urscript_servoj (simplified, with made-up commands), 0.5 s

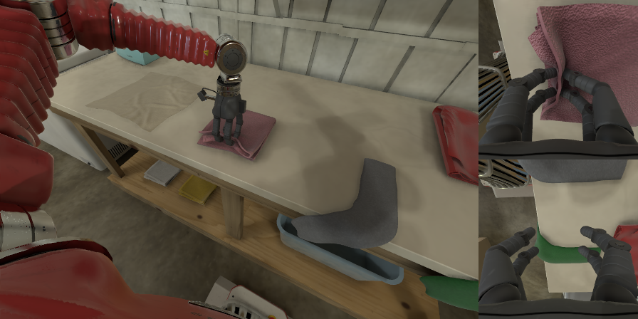R joints 122 59 -106 111 106 -92 50, 459 -300 157, 0 0 -100, 100 0 0, 70, tips 18 -43 147, 18 43 147, -18 43 147, -18 -43 147. L joints 116 47 -122 102 -74 76 50, 494 270 30, -10 0 -99, 99 5 -10, 3, tips 18 11 144, 18 -8 144, -18 -9 144, -18 8 144. Torso joints 397. Camera 110 36 438, 59 30 -75, 46 -89 0
right: servoj([2.1357, 1.0348, -1.8566, 1.9409, 1.8456, -1.6101, 0.8793])
right: rq_move(114)
right: set_thumb([0.018, -0.043, 0.147])
right: set_index([0.018, 0.043, 0.147])
right: set_middle([-0.018, 0.043, 0.147])
right: set_ring([-0.018, -0.043, 0.147])
left: servoj([2.0191, 0.8260, -2.1263, 1.7751, -1.2958, 1.3234, 0.8754])
left: rq_move(249)
left: set_thumb([0.018, 0.011, 0.144])
left: set_index([0.018, -0.008, 0.144])
left: set_middle([-0.018, -0.009, 0.144])
left: set_ring([-0.018, 0.008, 0.144])
set_torso([0.397])

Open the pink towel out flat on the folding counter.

right: rq_move(113)
left: servoj([2.1596, 0.8778, -2.1134, 1.8744, -1.3600, 1.3155, 0.9418])
left: rq_move(255)
left: set_thumb([0.018, -0.016, 0.128])
left: set_index([0.018, 0.029, 0.118])
left: set_middle([-0.018, 0.029, 0.117])
left: set_ring([-0.018, -0.028, 0.118])
